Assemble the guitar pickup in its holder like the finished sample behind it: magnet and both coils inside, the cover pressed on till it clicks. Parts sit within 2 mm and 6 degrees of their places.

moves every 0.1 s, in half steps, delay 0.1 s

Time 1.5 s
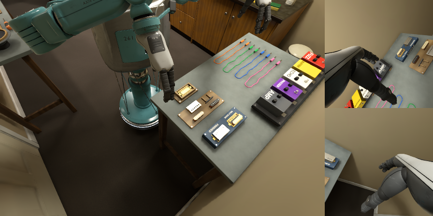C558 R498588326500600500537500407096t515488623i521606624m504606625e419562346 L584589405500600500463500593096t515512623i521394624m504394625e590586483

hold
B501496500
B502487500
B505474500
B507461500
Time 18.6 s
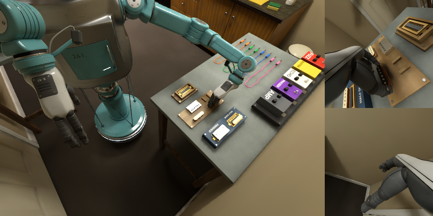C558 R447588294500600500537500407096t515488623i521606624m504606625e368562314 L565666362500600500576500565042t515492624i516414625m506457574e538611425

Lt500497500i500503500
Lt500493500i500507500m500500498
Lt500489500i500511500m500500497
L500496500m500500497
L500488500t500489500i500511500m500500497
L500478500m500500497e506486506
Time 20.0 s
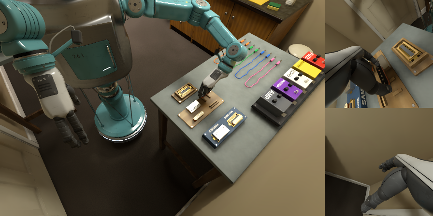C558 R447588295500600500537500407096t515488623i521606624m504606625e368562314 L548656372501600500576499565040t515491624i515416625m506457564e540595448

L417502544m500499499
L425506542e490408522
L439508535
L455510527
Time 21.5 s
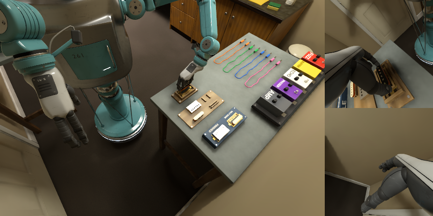C558 R447588294500600500537500407096t515488623i521606624m504606625e368562314 L528660383501600499577500564041t515491624i515416625m506456563e537572455

L500512500
L500510500
L500510500
L500510500
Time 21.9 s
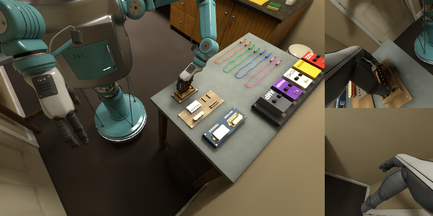C558 R447588294500600500537500407096t515488623i521606624m504606625e368562314 L528662383501600499577500564041t515491624i515416625m506456563e538574455

L500510500t499489500m500499500
L500508500
hold
hold
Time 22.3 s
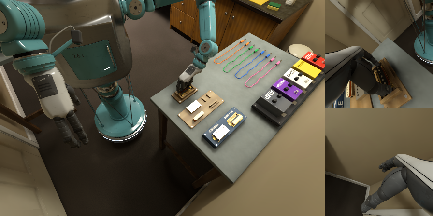C558 R447588295500600500537500407096t515488623i521606624m504606625e368562314 L528664383501600498577500564041t514491625i515416625m506455563e538575454

Lt500491500i501508500
Lt500497500i500503500
Lt500501500i500499500
Lt500501500i500499500
Lt500502500i500498500
Lt500503500i500498500
Li500498500
Lt500504500
L500498500
L500486500t500505500
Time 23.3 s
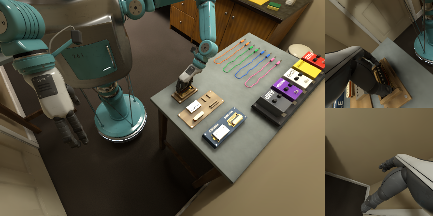C558 R447588294500600500537500407096t515488623i521606624m504606625e368562314 L527664383501600499577500564044t514493625i515412625m506455563e538575454

L502472496t500505500
L509464474t500501500i500499500m500501504
L519466448t501499500m500502507
L528474421500500502500m500502507
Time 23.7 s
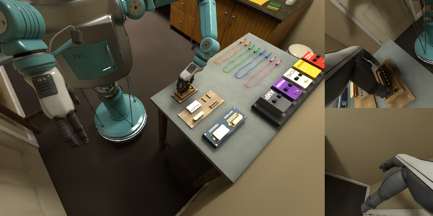C558 R447588295500600500537500407096t515488623i521606624m504606625e368562314 L529658380501600498577500564049t514497625i515411625m506455565e538577454

L536484403m500500507
L542492395502498500500t500499500m500500505
L540496395
L534498403
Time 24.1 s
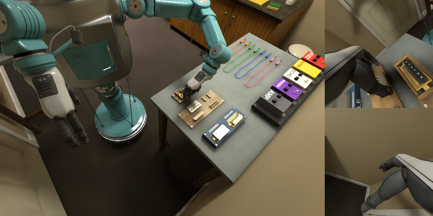C558 R447588295500600500537500407096t515488623i521606624m504606625e368562314 L537655360500600499577500564047t515496625i515411625m506457573e539607438

L528502417500500500500
L521506438
L515506456500498498500
L508504478
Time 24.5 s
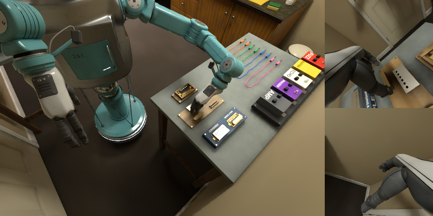C558 R447588294500600500537500407096t515488623i521606624m504606625e368562314 L542655345499600500577501564047t515495625i515411625m506457574e537613422

L502502492500500498500
hold
hold
L502520500t500503500i500497500
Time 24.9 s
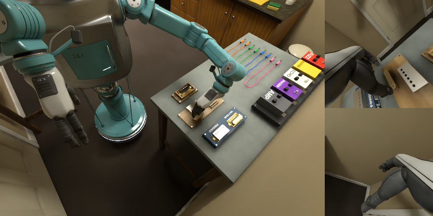C558 R447588295500600500537500407096t515488623i521606624m504606625e368562314 L542656343500600500576500565047t515495625i515411625m506457574e536613420

L502540500
L500544500i500497500
L500534500
L500522500
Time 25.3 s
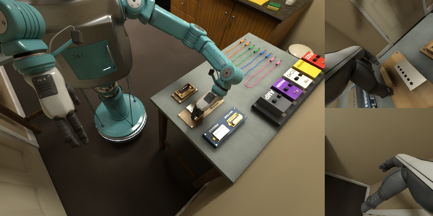C558 R447588294500600500537500407096t515488623i521606624m504606625e368562314 L543663343500600500576500565051t515498625i515408625m506457574e535616420

L500516500
hold
hold
L500500500
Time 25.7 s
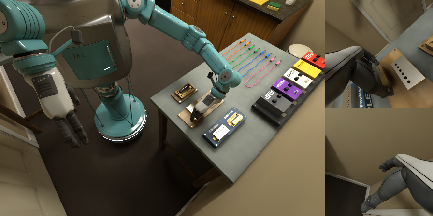C558 R447588294500600500537500407096t515488623i521606624m504606625e368562314 L543666343500600500576500565051t515498625i515408625m506457574e535617420

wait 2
Lt500496500i500506500
Lt500490500i500510500
Lt500497500i500504500
Lt500501500i500501500
Lt500499500i500503500
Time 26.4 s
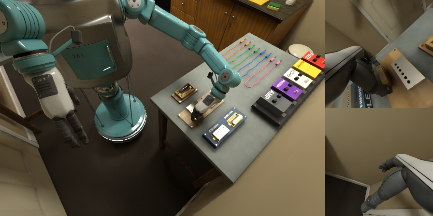C558 R447588294500600500537500407096t515488623i521606624m504606625e368562314 L543666343500600500576500565044t515494625i515414625m506457574e535617420

Lt500494500i500508500m500500499
Lt501490500i501511500m500500497
Lt501490500i501510500
L500494500t500489499i501510499m500500497
L500484500m500500497
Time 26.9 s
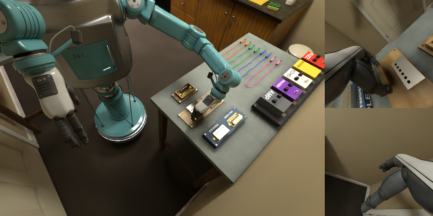C558 R447588294500600500537500407096t515488623i521606624m504606625e368562314 L543666343500600500576500565041t515493625i515417625m506457571e535617420

L496470510m500500497
L491460526m500500497
L485462550e517468564
L480468574t501490500m500500497
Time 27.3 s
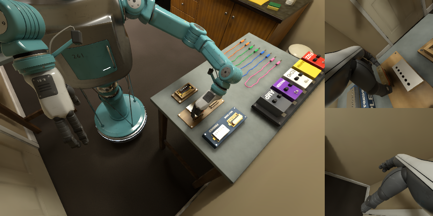C558 R447588294500600500537500407096t515488623i521606624m504606625e368562314 L541659346501600500576500565041t515492624i515417625m506457568e537613427

L474478591500500502500
L470488595m500500497
L470496593
L470502589
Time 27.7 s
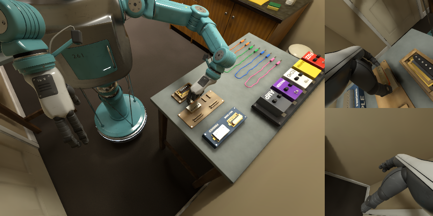C558 R447588295500600500537500407096t515488623i521606624m504606625e368562314 L536655365500600500576500565041t515492624i515417625m506457564e539596448

L474510575m500499499
L483516554
L493518534
L498512516
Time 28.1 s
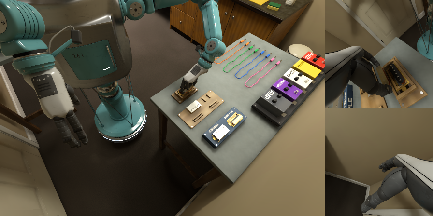C558 R447588294500600500537500407096t515488623i521606624m504606625e368562314 L531657378500600500576500565041t515492624i515417625m506456563e539576452

L500506504
hold
hold
hold
